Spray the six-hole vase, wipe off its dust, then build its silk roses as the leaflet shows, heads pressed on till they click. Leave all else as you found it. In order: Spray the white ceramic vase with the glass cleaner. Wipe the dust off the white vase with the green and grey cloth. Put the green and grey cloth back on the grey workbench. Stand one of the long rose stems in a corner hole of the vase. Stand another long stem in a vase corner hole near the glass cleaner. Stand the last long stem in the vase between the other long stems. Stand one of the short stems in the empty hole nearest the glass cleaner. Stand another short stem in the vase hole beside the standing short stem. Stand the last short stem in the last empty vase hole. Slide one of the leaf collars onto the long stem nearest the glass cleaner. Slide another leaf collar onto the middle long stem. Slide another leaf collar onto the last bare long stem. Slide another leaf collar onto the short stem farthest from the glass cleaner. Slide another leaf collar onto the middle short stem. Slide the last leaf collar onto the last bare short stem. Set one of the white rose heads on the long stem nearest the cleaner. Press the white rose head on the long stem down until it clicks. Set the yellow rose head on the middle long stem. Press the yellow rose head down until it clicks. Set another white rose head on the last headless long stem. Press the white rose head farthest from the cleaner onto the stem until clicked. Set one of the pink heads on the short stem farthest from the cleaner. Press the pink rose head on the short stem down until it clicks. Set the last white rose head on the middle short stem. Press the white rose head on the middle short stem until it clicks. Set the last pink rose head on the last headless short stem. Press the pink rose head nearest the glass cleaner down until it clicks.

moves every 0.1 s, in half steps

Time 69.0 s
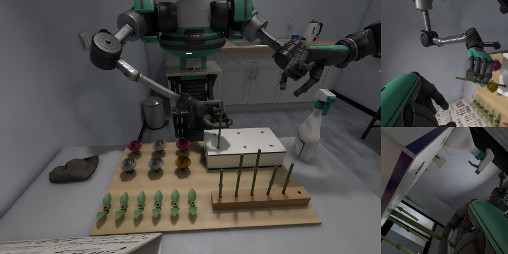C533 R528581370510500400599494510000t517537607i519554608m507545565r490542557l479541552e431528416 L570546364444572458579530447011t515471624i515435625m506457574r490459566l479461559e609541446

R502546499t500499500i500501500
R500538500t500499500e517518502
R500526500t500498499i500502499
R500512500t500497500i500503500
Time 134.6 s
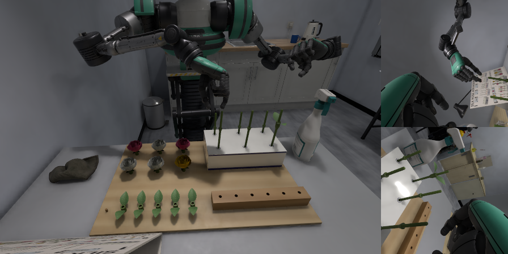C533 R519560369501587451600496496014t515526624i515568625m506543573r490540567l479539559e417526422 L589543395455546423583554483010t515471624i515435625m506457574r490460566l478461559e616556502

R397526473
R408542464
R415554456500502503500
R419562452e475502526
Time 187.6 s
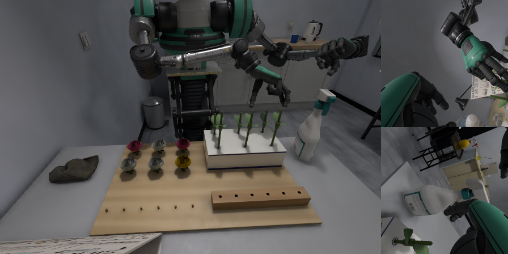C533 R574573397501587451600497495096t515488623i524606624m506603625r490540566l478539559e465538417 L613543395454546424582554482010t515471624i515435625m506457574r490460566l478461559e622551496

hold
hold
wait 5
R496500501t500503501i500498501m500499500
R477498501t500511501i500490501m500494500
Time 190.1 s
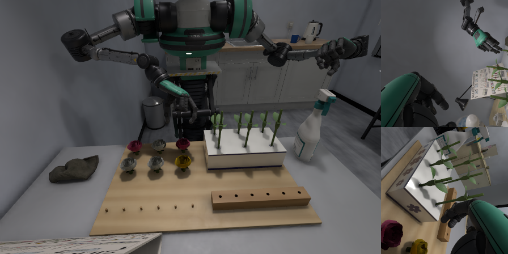C533 R491582384496589454599498487068t515505624i524589626m506589625r490540566l478539559e395526443 L613543395454546424582554482010t515471624i515435625m506457574r490460566l478461559e622551496

R425550440505512503500
R425550440504512502500
R427548443504510502500
R438540453504508502500
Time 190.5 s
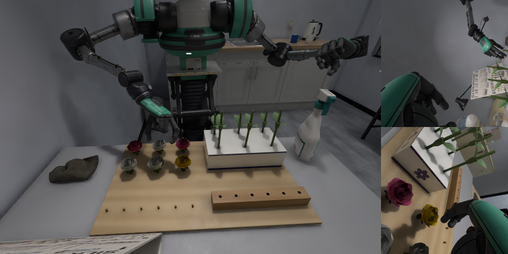C533 R476593372491591458598500479068t515505624i524589626m506589625r490540566l478539559e393525445 L613543395454546424582554482010t515471624i515435625m506457574r490460566l478461559e622551496

R456528466503506500500
R478512482500504500500
hold
hold
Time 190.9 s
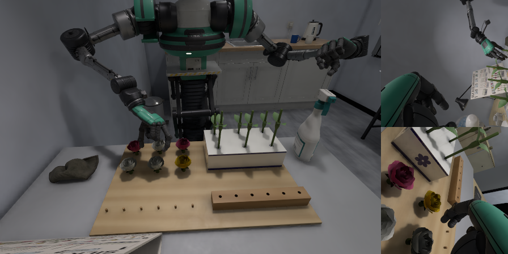C533 R472595369490591459597501477068t515505624i524589626m506589625r490540566l478539559e393525445 L613543395454546424582554482010t515471624i515435625m506457574r490460566l478461559e622551496

hold
R502524490e510504487
R505548481t500503500i500498500m500497500
R505554481t500505500i500496500m500495500
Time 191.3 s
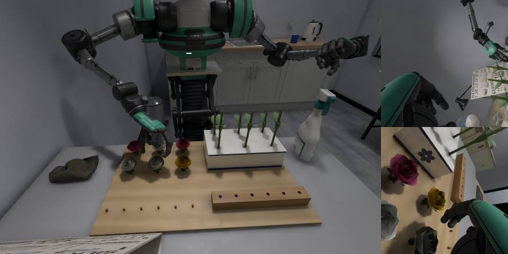C533 R472602366490591459597501477066t515507624i524588626m506588625r490540566l478539559e395527443 L613543395454546424582554482010t515471624i515435625m506457574r490460566l478461559e622551496

R501550489i500496500m500495500
R501538494t500504500i500496500m500495500
R500526497500498500500t500504500i500496500m500495500
R498514501t500504500i500496500m500495500
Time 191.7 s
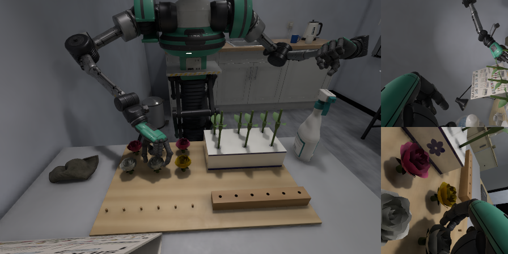C533 R472609365490591460597501478055t515512624i524583626m506581625r490540566l478539559e398530441 L613543395454546424582554482010t515471624i515435625m506457574r490460566l478461559e622551496

R501504502500500500500t500504500i500495500m500495500
R500500500t500504500i500495500m500495500
Rt500504500i500495500m500495500
Rt500499500i500495500m500499500
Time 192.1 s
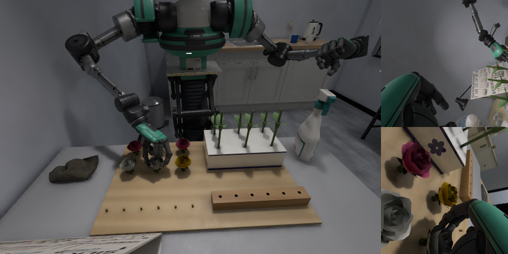C533 R472610365490591459597501478047t515515625i524577626m506577626r490540566l478539559e398531441 L613543395454546424582554482010t515471624i515435625m506457574r490460566l478461559e622551496

Ri500495500m500501500
Rt500504499i500499499m500498499r500500499
Rt500511499i500497499m500495499r500500497l501500498
Rt501517498i499495499m500492498
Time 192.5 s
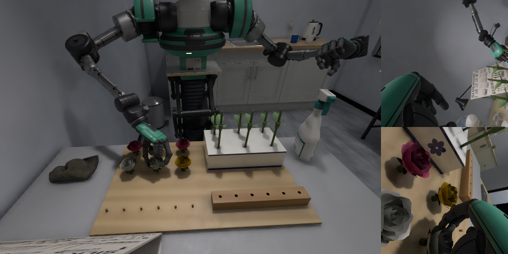C533 R472610365490591459597501478046t515516624i524576625m506576625r490540565l479539558e398531441 L613543395454546424582554482010t515471624i515435625m506457574r490460566l478461559e622551496

Rt501515498i499493499r500500497l501501497
R500498500t501518497i499491499m500490498r500500497
R500488500t502527493i499486497m500485496r500500497l501500498
R500474500t502530492i499484497m499484495r500500497l500500498
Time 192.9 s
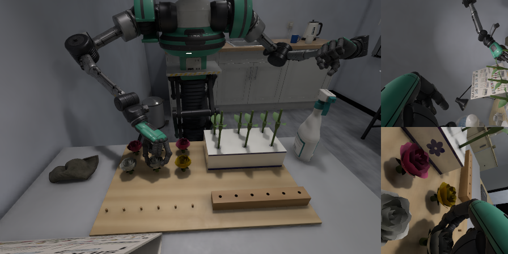C533 R472608365490591459597501477043t515517624i524575625m507576625r490540561l479540555e398530441 L613543395454546424582554482010t515471624i515435625m506457574r490460566l478461559e622551496

R501448502t502532492i498484497m499483495r500500497l500500498
R503426500i498484497l500500498
R512408498500496500500r500501497l500501498
R524402501502490499500t502532491l500501498
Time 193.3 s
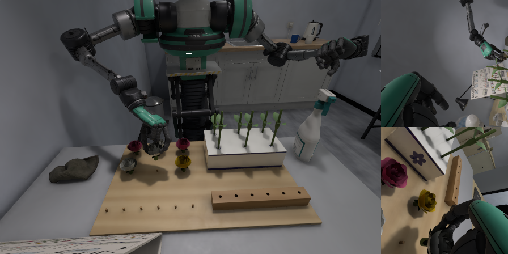C533 R474592365491591459598501480042t515517624i524574625m506575625r490540558l479540553e395525442 L613543395454546424582554482010t515471624i515435625m506457574r490460566l478461559e622551496

R543404501502482499500
R558414501500476500500
R568418501500472500500r499501499l500501499
R570418500500470500500e530482457
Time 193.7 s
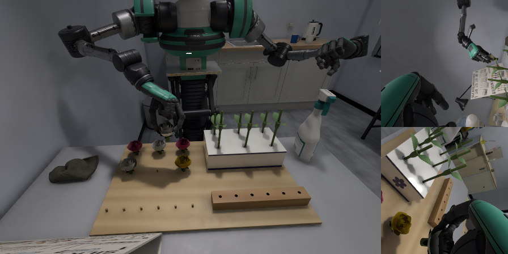C533 R487573365499591458600500498042t515518624i524574625m506575625r490541557l478541551e398522437 L613543395454546424582554483010t515471624i515435625m506457574r490460566l478461559e622551496

R568418501500472500500
R568420501501472502500r500502499
R577428502502474499500
R585436503502478499500t502528492i498486497m500485495
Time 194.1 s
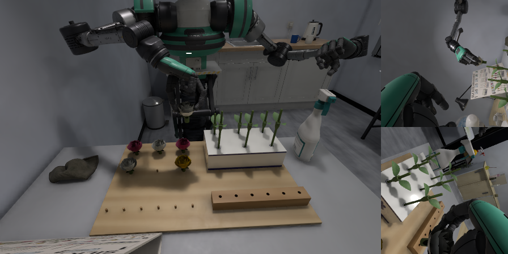C533 R503557366507591459598500518042t515518624i524574625m506575625r490543556l478542551e406518427 L613543395454546424582554483010t515471624i515435625m506457574r490460566l478461559e622550496

R593452506500482500500t502526494i498487498m500485496
R599466510500488500500t501524495i498489498m501487497e569488451
R604482510499494498500t502527494i498487498m500485496e568484457
R605494512499496498500t502530492i498485497m500484495
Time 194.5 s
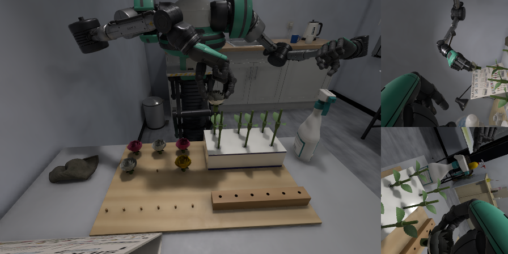C533 R524551368510591460597500526043t515517624i524575625m506575625r490543556l478542551e421516417 L613543395454546424582554483010t515471624i515435625m506457574r490460566l478461559e622551496

R605500512t502527493i499487497m500485495
R607502513500500500500t502530492i499485497m500484495
R607502513t502532491
R607504513
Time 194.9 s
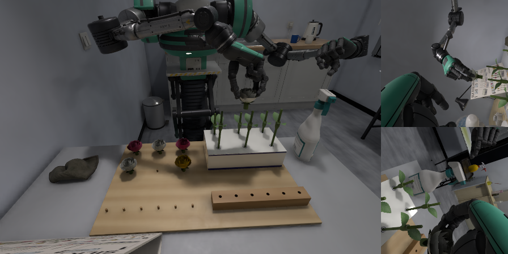C533 R547551371510591461597501526042t515517624i525574625m506575625r490543556l478542551e440515410 L613543395454546424582554483010t515471624i515435625m506457574r490460566l478461559e622551496

R605504512m500483495e591492488
R604502513e593490493
R597502511e591492500
R586502510
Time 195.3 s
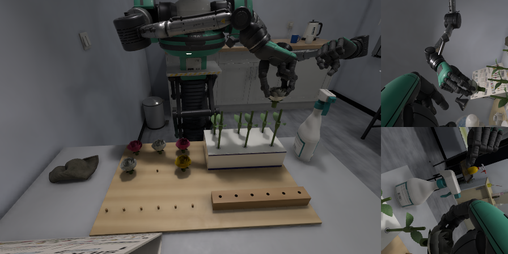C533 R569552374510591461597501526042t515517624i525574625m507576625r490543556l478542551e460513409 L613543395454546424582554483010t515471624i515435625m506457574r490460566l478461559e622551496

R556502506
R528502503
R507500499t502528493i497486497m499485495
Rt502522495i498489498m500487496
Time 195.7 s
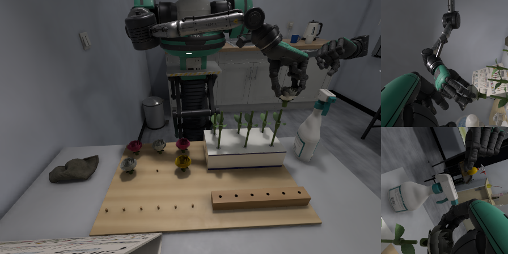C533 R575552375510591460597501526043t515517624i524574625m506575625r490543556l478542551e468513410 L613543395454546424582554482010t515471624i515435625m506457574r490460566l478461559e622551496

R499500498
hold
Rt501523495
R498504501503500503500t501524495
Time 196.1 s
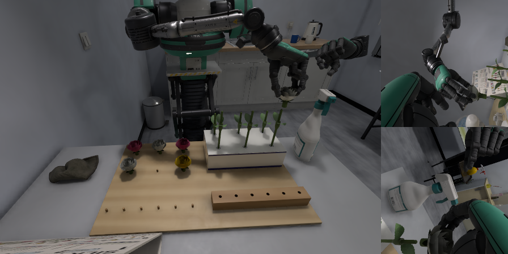C533 R575552374510591460597500526043t516517624i524574625m507575625r490543556l478542551e468513410 L613543395454546424582554482010t515471624i515435625m506457574r490460566l478461559e622551496

R498508504505500503500t502528493i498487497m499486495
R500512503505500503500t502531492i498485497m499484495
R498514501t502532491
R500514500m500484495
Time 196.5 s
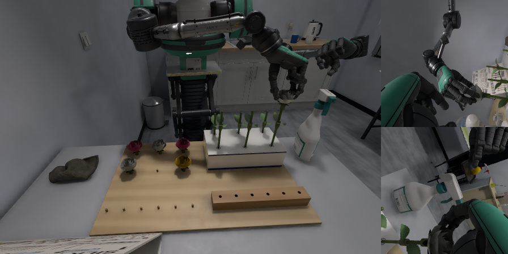C533 R575555375508593463597502526042t516517624i524574625m506575625r490543556l478542551e469514411 L613543395454546424582554482010t515471624i515435625m506457574r490460566l478461559e622551496

R500512500
hold
hold
hold
R500512500
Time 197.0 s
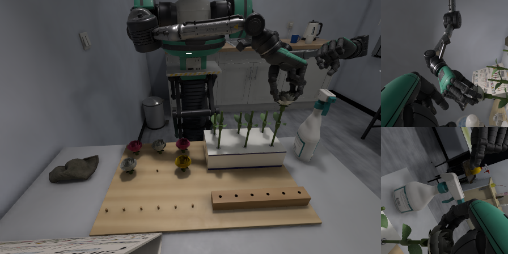C533 R575556375508592463597502526042t515517624i524574625m506575625r490543556l478542551e469515411 L613543395454546424582554482010t515471624i515435625m506457574r490460566l478461559e622551496

R500520500
hold
R497510500
hold
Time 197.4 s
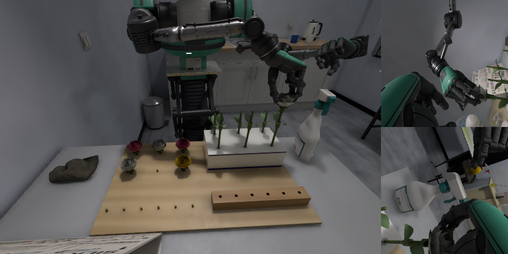C533 R575558375509592463597502526042t514518624i524574625m506575625r490543556l478542551e469516411 L613543395454546424582554482010t515471624i515435625m506457574r490460566l478461559e622551496

Rt505531492m500483495
hold
Rt504524495i498489498m500487497
R500504500t501508499i499496499m500496499
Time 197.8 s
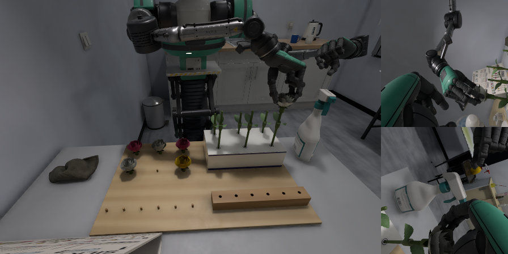C533 R575558375509592463597502526042t514517624i524574625m507575625r490543556l478542551e469516411 L613543395454546424582554482010t515471624i515435625m506457574r490460566l478461559e622551496

R500500500t499500500i500501500m500501500
R502498499507502502500t500499500i500501500e507484499
R502496496515506503500t500499500i500502500m500502500e511472501
R501492494525510502500t500498500i500502500m500502500e518470503
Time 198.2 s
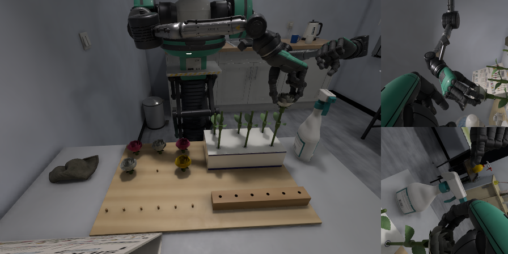C533 R575558375506594467597502524047t514515624i524576625m507577625r490543556l478542551e470513411 L613543395454546424582554483010t515471624i515435625m506457574r490460566l478461559e622551496

R499488493531512503500t500495500i500506500m500506500r500499501l500499501e528478506
R499486493535512505500t501496500r500499502l500500503e539488509
R499486493535512505500t501498500m500503500r500498506l500499503e541488513 L500500500
R499488493528510503500t501501500m500499500r500499504l501498506e533486512
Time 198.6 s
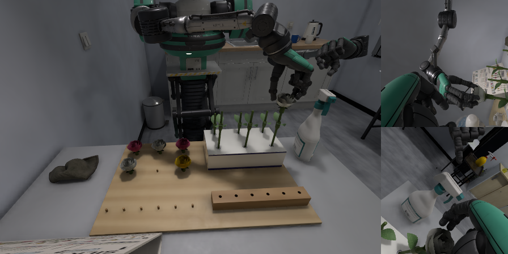C533 R574555374501600494599500515056t514511624i524581625m507583625r490541560l478541554e478509413 L613543395454546424582554483010t515471624i515435625m506457574r490460566l478461559e622551496

R501490494520508502500m500499500r500497504e529488510
R499498498510504502500r500498503l500500503
Rr500499503l500500502
Rr500500502
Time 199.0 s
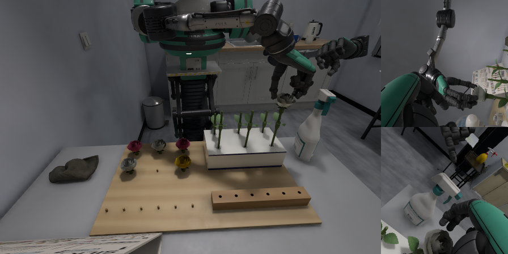C533 R574554374500600501599500512054t515512624i524582625m507582625r490539564l478540558e481508414 L613543395454546424582554482010t515471624i515435625m506457574r490460566l478461559e622551496

R499498498500500500500t500503500i499497500m500497500r500501503l501499502
Rt500505500i499495500m500495500
Rm500495500
Rt500504500i500495500m500495500
